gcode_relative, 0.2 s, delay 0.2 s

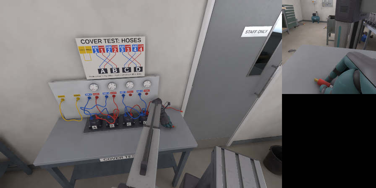R 69 -664 863, -54 -20 -82, -37 93 2, 0, tips 19 39 122, 16 61 122, 6 34 82, -8 30 74, -17 31 65. Base. Head -64 35. Camera -10 90 1696, 35 -74 -58, -90 -43 0

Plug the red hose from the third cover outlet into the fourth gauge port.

G91 G1 X-0.1 Y-0.2 Z6.6 A0.0 B0.0 C0.0 S0.3
M100 (thumb) -0.2 -1.3 0.9
M100 (index) -0.5 2.0 0.8
M100 (middle) 0.0 -0.7 -2.2
M100 (ring) 0.1 -0.6 -2.2
M100 (little) 0.2 0.1 -1.4
